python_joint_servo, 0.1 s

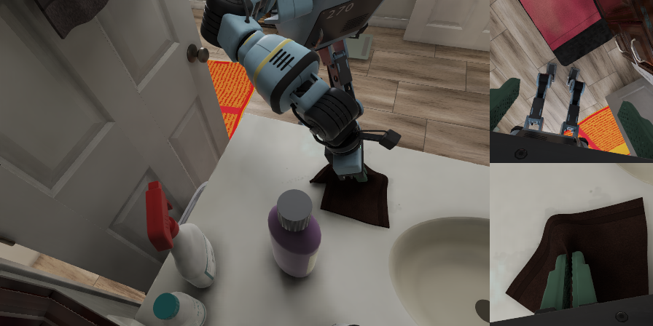R joints -36 134 51 76 130 -56 -42, 637 -323 45, 24 35 -91, 83 -56 0, 5. L joints 149 11 -80 89 121 -105 85, 401 -1 265, 0 0 -100, 0 -100 0, 110. Torso joints 393. Camera 870 -619 620, -55 10 -83, 37 92 -13
right.servo_j([-0.626, 2.334, 0.882, 1.328, 2.263, -0.983, -0.741])
right.gripper.move(0.005)
left.servo_j([2.595, 0.198, -1.392, 1.557, 2.113, -1.833, 1.481])
left.gripper.move(0.110)
torso.move(0.393)

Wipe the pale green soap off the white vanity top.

right.servo_j([-0.659, 2.402, 0.896, 1.300, 2.271, -0.952, -0.709])
right.gripper.move(0.006)
left.servo_j([2.596, 0.196, -1.392, 1.557, 2.113, -1.833, 1.482])
